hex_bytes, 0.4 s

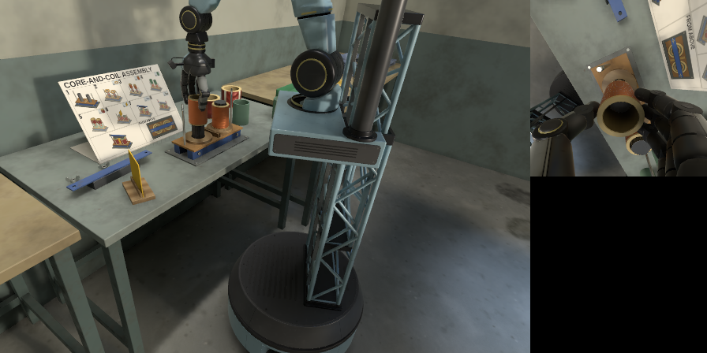R -219 405 1153, -1 100 1, -51 -1 86, 65, tips 0 -42 176, 30 34 177, 0 46 179, -30 35 178. Base. Camera 1394, 4 53 85, 100 -8 0

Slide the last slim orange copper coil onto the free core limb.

7F97FAA5A800800800AB4800800800800800800800800800800800800800800800
